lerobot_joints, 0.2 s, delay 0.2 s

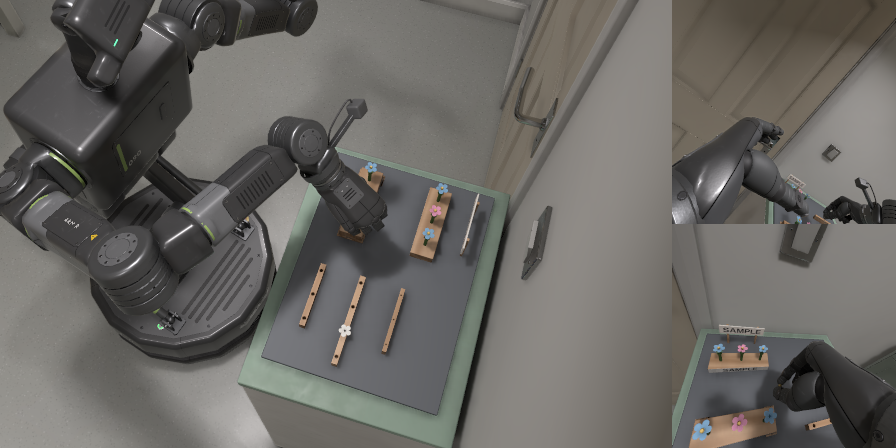R joints 126 9 -97 90 -102 78 -73, 535 83 132, 8 28 -96, 96 -28 0, 0, tips 15 37 125, 16 56 126, 6 44 75, -10 40 66, -22 39 60. L joints 19 48 79 138 93 -89 84, 285 396 291, 69 -72 -9, -72 -67 -21, 96, tips 15 12 123, 21 -106 124, 4 -106 125, -13 -107 122, -28 -104 102. Torso joints 198. Base. Camera 745 -391 1240, -21 35 -92, 85 53 1
{"right_j1.pos": 125.8, "right_j2.pos": 8.6, "right_j3.pos": -97.3, "right_j4.pos": 90.5, "right_j5.pos": -102.3, "right_j6.pos": 78.0, "right_j7.pos": -73.3, "right_grip.pos": 0, "right_thumb_x.pos": 15.3, "right_thumb_y.pos": 37.4, "right_thumb_z.pos": 125.0, "right_index_x.pos": 16.0, "right_index_y.pos": 55.7, "right_index_z.pos": 125.7, "right_middle_x.pos": 6.0, "right_middle_y.pos": 43.6, "right_middle_z.pos": 74.8, "right_ring_x.pos": -9.8, "right_ring_y.pos": 40.0, "right_ring_z.pos": 66.4, "right_little_x.pos": -21.7, "right_little_y.pos": 38.7, "right_little_z.pos": 59.7, "left_j1.pos": 18.5, "left_j2.pos": 48.2, "left_j3.pos": 79.3, "left_j4.pos": 137.7, "left_j5.pos": 92.7, "left_j6.pos": -88.9, "left_j7.pos": 83.8, "left_grip.pos": 100, "left_thumb_x.pos": 15.0, "left_thumb_y.pos": 12.0, "left_thumb_z.pos": 123.1, "left_index_x.pos": 21.1, "left_index_y.pos": -105.6, "left_index_z.pos": 124.2, "left_middle_x.pos": 4.0, "left_middle_y.pos": -106.2, "left_middle_z.pos": 125.3, "left_ring_x.pos": -12.6, "left_ring_y.pos": -106.9, "left_ring_z.pos": 121.5, "left_little_x.pos": -28.2, "left_little_y.pos": -104.4, "left_little_z.pos": 102.2, "t1.pos": 197.8, "forward.pos": 0.0, "left.pos": 0.0, "turn_left.pos": 0.0}

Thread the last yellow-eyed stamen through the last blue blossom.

{"right_j1.pos": 122.9, "right_j2.pos": 18.1, "right_j3.pos": -95.5, "right_j4.pos": 105.8, "right_j5.pos": -114.2, "right_j6.pos": 69.4, "right_j7.pos": -55.5, "right_grip.pos": 0, "right_thumb_x.pos": 15.3, "right_thumb_y.pos": 38.4, "right_thumb_z.pos": 124.0, "right_index_x.pos": 16.0, "right_index_y.pos": 54.0, "right_index_z.pos": 124.9, "right_middle_x.pos": 6.0, "right_middle_y.pos": 44.4, "right_middle_z.pos": 74.3, "right_ring_x.pos": -10.6, "right_ring_y.pos": 40.1, "right_ring_z.pos": 66.0, "right_little_x.pos": -21.5, "right_little_y.pos": 38.6, "right_little_z.pos": 59.7, "left_j1.pos": 18.5, "left_j2.pos": 48.2, "left_j3.pos": 79.4, "left_j4.pos": 137.7, "left_j5.pos": 92.7, "left_j6.pos": -88.9, "left_j7.pos": 83.8, "left_grip.pos": 100, "left_thumb_x.pos": 15.0, "left_thumb_y.pos": 11.9, "left_thumb_z.pos": 123.1, "left_index_x.pos": 21.1, "left_index_y.pos": -105.6, "left_index_z.pos": 124.2, "left_middle_x.pos": 4.0, "left_middle_y.pos": -106.2, "left_middle_z.pos": 125.3, "left_ring_x.pos": -12.6, "left_ring_y.pos": -106.9, "left_ring_z.pos": 121.5, "left_little_x.pos": -28.2, "left_little_y.pos": -104.3, "left_little_z.pos": 102.2, "t1.pos": 197.7, "forward.pos": 0.0, "left.pos": -0.1, "turn_left.pos": 0.0}
